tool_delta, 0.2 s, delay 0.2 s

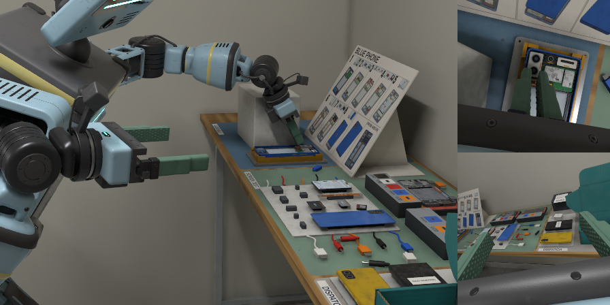R -64 288 997, 87 7 50, 49 8 -87, 110. L 194 537 1963, 46 88 9, 18 0 -98, 8. Base. Camera 585, 0 28 96, 100 -1 0

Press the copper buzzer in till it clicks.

R500500500 L498502506500500500492 B500500500
